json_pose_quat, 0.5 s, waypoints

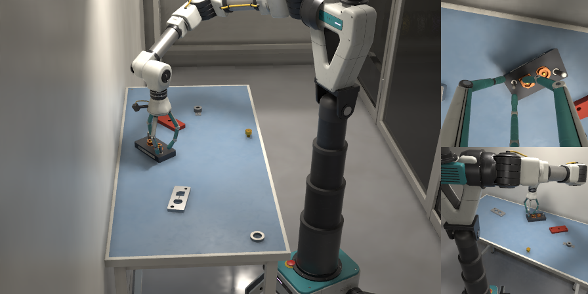R 500 -344 897, 0 1 -100, -72 -70 -1, 45, tips 0 -30 200, 24 14 199, -24 14 200. Base. Camera 1282 1504 2113, -42 -75 -52, -88 48 1
{"arm": {"position": [0.500, -0.344, 0.897], "rotation": [0.003, -0.921, 0.389, 0.000], "gripper": 0.045, "thumb": [0.000, -0.030, 0.200], "index": [0.024, 0.014, 0.199], "middle": [-0.024, 0.014, 0.200]}, "base": [0.000, 0.000, 0.000]}

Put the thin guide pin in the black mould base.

{"arm": {"position": [0.500, -0.345, 0.896], "gripper": 0.093, "thumb": [0.000, -0.052, 0.200], "index": [0.047, 0.027, 0.200], "middle": [-0.044, 0.026, 0.200]}}
